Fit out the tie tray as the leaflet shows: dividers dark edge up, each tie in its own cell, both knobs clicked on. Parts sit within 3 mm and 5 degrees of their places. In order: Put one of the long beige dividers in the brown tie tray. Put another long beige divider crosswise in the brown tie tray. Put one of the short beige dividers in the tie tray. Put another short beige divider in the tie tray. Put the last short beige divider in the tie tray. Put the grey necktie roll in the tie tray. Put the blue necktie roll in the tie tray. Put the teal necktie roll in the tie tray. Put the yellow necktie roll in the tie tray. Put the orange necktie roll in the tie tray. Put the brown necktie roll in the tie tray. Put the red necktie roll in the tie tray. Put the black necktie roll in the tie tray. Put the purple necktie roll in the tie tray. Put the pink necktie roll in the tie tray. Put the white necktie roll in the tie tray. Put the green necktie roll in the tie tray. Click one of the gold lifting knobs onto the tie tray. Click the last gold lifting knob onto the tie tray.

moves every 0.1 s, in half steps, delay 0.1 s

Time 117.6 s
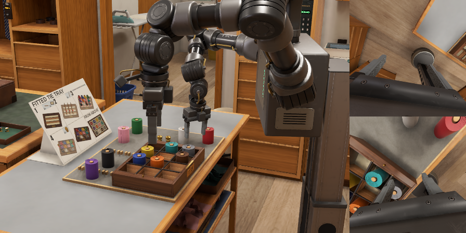C520 R522696740494599510588501548072e528599787 L487615540500600500507500600110e548536527

R543504608509510505500e603496572
R544504606509512503500e610498565 Le500500500
R544502604511512502500
R541502601511510502500
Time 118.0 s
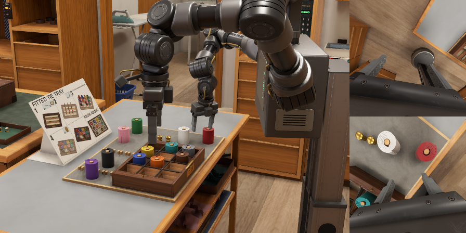C520 R531697762492598516591501541072e550599802 L487615541500600500507500600110e548536527

R536504581509508503500
R524502557
R511500529502502502500
hold
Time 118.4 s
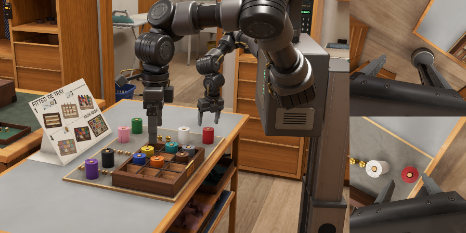C520 R538697779491597522593500536072e571600810 L487615541500600500507500600110e548536527

hold
hold
hold
hold
